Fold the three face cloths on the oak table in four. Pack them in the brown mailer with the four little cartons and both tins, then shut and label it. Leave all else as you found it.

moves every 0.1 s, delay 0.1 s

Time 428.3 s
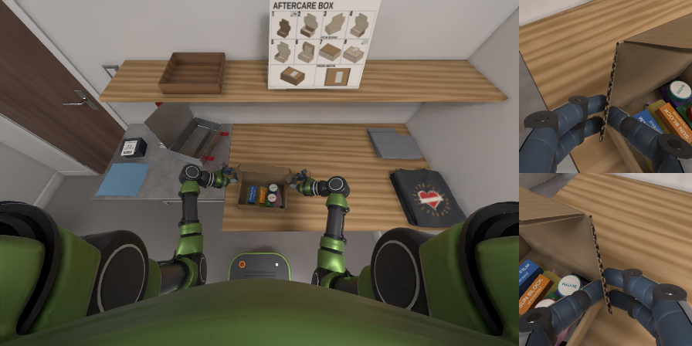C560 R545690352469566569588493546000t500492643i512506645m488508644e554655239 L469690360543566562578508438000t500507644i512494646m488492645e445655251 E500560

hold
R498499498500500501500 L501499498500500499500
R496499497499503504500t500516492i500482491m500487495 L503500497498497497500
R494499497497506507500 L506500495496494494500
R491499496496509510500 L508500494494492491500
R490499496496510511500 L509500494494490489500i500519489m500513494
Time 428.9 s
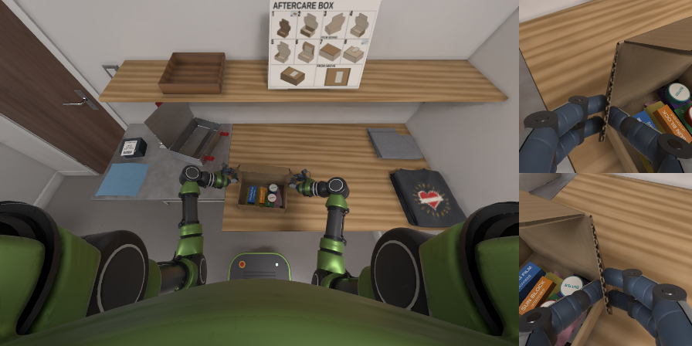C560 R544690351469566569591498542000t500492643i512505645m488507644e554654237 L470690359543566562581502442000t500507644i512494646m488493645e445655248 E500560

R489499496497510512500 L509500495494490488500
R489499497498510513500 L510500495495489488500
R489500497498511513500 L510500495496489488500
R490500498499511513500t500518490i500482490m500489495 L510500496496489487500
R490500498500511514500 L510500496497490487500
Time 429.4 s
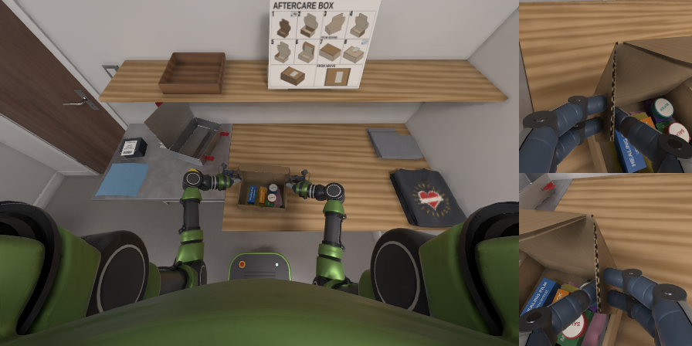C560 R540690351469564571595516526000t500491644i512505645m488507644e553654231 L473690357543564564589484456000t500508645i512494645m488493645e446655243 E500560

R490500499500511513500 L510501497498490487500t500480489m500511495
R490499499501512511500 L510500497499488490500
R490499499501512508500 L510500497500488493500
L508499497500491496500
R495499499501504502500
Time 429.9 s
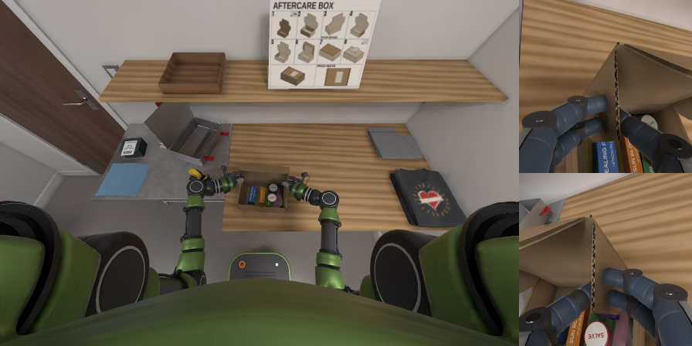C560 R537690351473559576595530511000t500490644i512506645m488507644e552653226 L476690357541559569591470471000t500509645i512494645m488493644e447654238 E500560

Rt500520489i500482491m500490496
R498499500
hold
R498499498501499501500 L502500498501501499500t500479488m500511496
R498502493505499501500 L501503493505501498500
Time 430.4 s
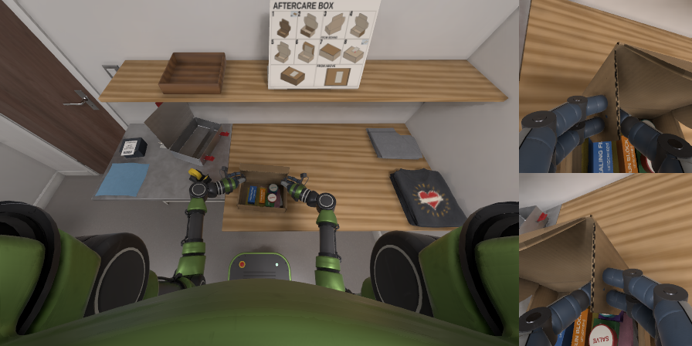C560 R536690351475559577595531506000t500490644i512506645m488507644e553652224 L477690357539559571592469476000t500509645i512494645m488493644e447654236 E500560

R497506488509499500500 L501507487509501498500
R496510483513499500500 L500511482513501498500
R496512480516499500500 L500513480515501497500
R496515480517498500500 L500516479516501497500
R496517481517498500500 L500518480517501497500
